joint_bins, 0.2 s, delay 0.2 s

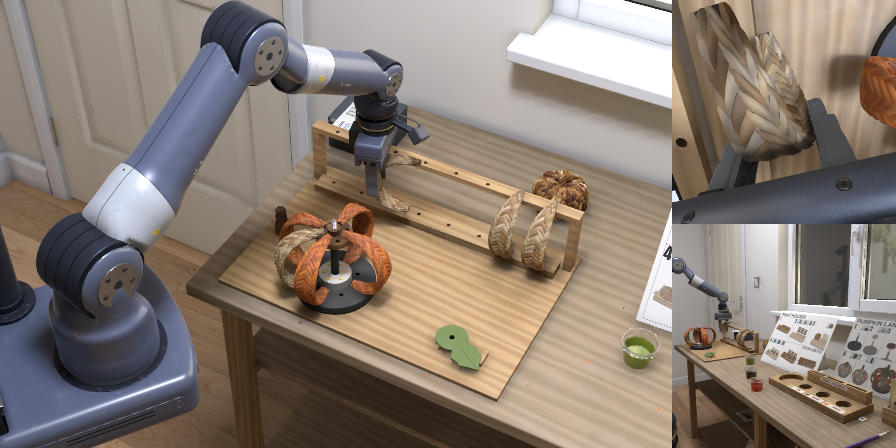R joints -22 61 59 0 59 64, 598 221 855, 0 0 -100, -66 -75 0, 40. Torso joints 521. Base. Camera -55 -1100 2115, 29 67 -68, 91 -41 -2

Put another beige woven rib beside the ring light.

116 124 142 129 118 208 69 128 128 128 128
